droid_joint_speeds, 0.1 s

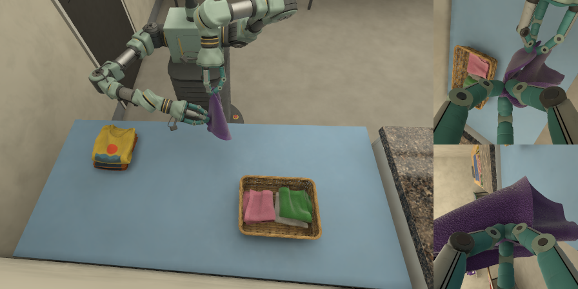R joints 92 30 -87 100 -64 32 -12, 519 100 1052, 8 94 -34, -52 -25 -81, 0, tips 0 -7 147, 5 1 148, -9 6 149. L joints 144 30 -108 99 -99 99 -100, 499 135 1200, 47 0 -88, -62 -72 -33, 4, tips 0 8 146, 7 -6 147, -11 -7 145. Torso joints 279. Base. Camera 1082 250 1835, -49 -10 -87, -9 99 -7

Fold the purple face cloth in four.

[0.01, 0.01, 0.00, 0.01, -0.01, 0.00, 0.02, 0.63, 0.000, 0.000, 0.000, 0.000, 0.000, 0.000, 0.000, 0.000, 0.000, 0.00, 0.00, 0.00, 0.00, 0.00, 0.00, 0.00, 0.73, 0.000, 0.000, 0.000, 0.000, 0.000, 0.000, 0.000, 0.000, 0.000, 0.000, 0.000, 0.000, 0.00]
